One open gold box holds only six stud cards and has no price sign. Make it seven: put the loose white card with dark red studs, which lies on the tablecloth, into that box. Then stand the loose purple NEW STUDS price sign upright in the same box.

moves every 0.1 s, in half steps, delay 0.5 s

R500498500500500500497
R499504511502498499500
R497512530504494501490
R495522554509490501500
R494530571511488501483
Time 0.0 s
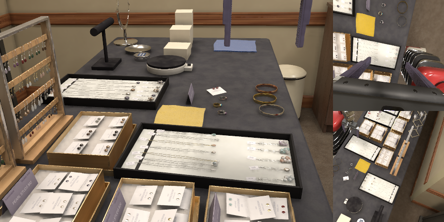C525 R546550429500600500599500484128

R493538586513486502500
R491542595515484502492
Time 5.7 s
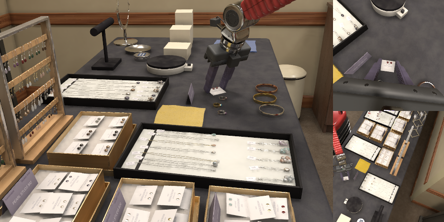C525 R534612525481591538589500545049

R499464498
R497446497
R494438494
R491442492
R493454492
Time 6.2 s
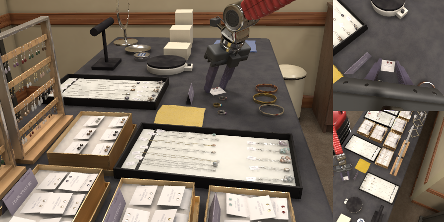C525 R534612525481591538589500545049

R496474495
hold
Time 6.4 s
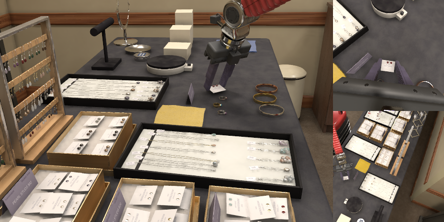C525 R534609525481590538589500545049

hold
R483494484500494500500
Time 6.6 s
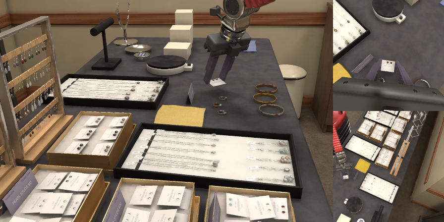C525 R533603524481590538589500545049

R465490469500488500500
R447486451500482500500
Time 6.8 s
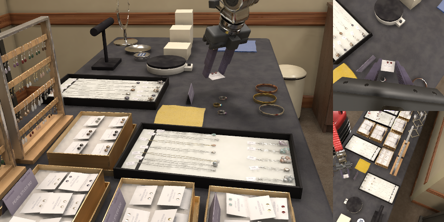C525 R533598523481590538589500545049

R434486441500476500500
R425484431500474500500
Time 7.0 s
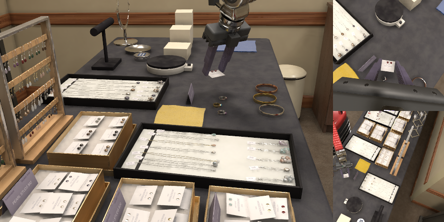C525 R533597523481591538589500545049

R419484426500472500500
R416486423500470500500
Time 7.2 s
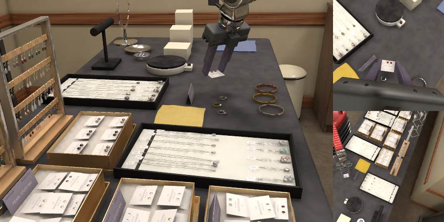C525 R531597522480591538589500546049

R416490423500470500500
R418492423498470501500
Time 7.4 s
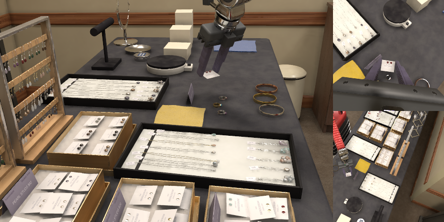C525 R526596517478591536585500552049

R418492423498470501500
R416494425500470500500
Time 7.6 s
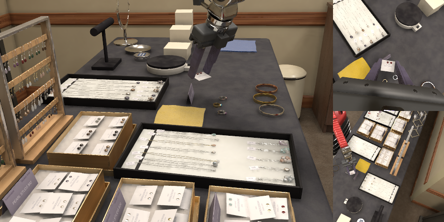C525 R518594510475590534580500560049

R416496423500470500500
R418500423500470500500
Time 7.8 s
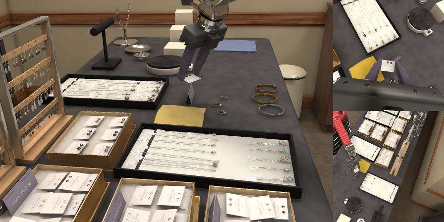C525 R509593502471590531573500569049

R418502423500470500500
R418502423499472502500
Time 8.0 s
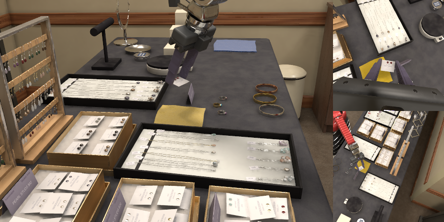C525 R500592493468591528565500576049

R418504425498472501500
R424506429500472500500
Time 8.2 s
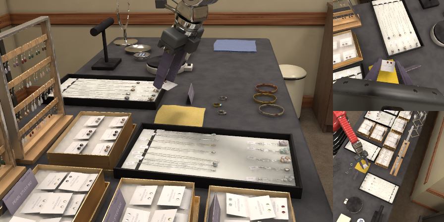C525 R491592485465591524556499583049

R432508435500474500500
R444504448499480502500
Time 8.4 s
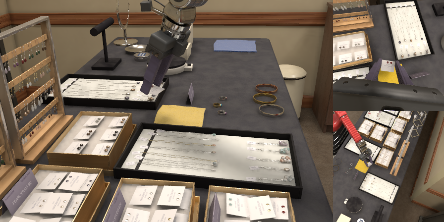C525 R483592477463591520546499589049

R459504462499486502500
R474502477501492502500
